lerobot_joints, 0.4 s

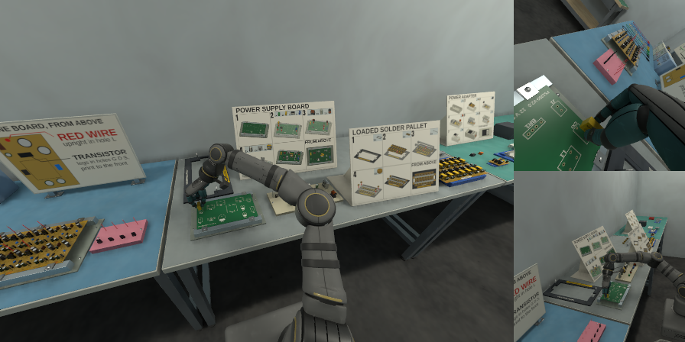R joints -151 -62 -90 73 -36 72 -48, 498 222 55, 1 0 -100, -2 100 0, 0, tips 13 30 105, 13 49 105, 5 37 54. Torso joints 341. Base. Camera 24 136 528, 78 -21 -60, -26 -97 0
{"j1.pos": -150.8, "j2.pos": -61.6, "j3.pos": -90.2, "j4.pos": 73.2, "j5.pos": -36.4, "j6.pos": 71.6, "j7.pos": -47.7, "grip.pos": 0, "thumb_x.pos": 12.6, "thumb_y.pos": 30.2, "thumb_z.pos": 104.8, "index_x.pos": 13.2, "index_y.pos": 49.4, "index_z.pos": 105.5, "middle_x.pos": 5.3, "middle_y.pos": 36.9, "middle_z.pos": 54.5, "t1.pos": 340.9, "forward.pos": 0.0, "left.pos": 0.0, "turn_left.pos": 0.0}

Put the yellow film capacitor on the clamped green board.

{"j1.pos": -146.4, "j2.pos": -64.5, "j3.pos": -88.3, "j4.pos": 77.8, "j5.pos": -35.4, "j6.pos": 66.7, "j7.pos": -49.1, "grip.pos": 0, "thumb_x.pos": 13.5, "thumb_y.pos": 38.0, "thumb_z.pos": 102.6, "index_x.pos": 14.1, "index_y.pos": 42.5, "index_z.pos": 103.2, "middle_x.pos": 5.2, "middle_y.pos": 36.8, "middle_z.pos": 54.3, "t1.pos": 340.9, "forward.pos": 0.1, "left.pos": 0.0, "turn_left.pos": 0.0}
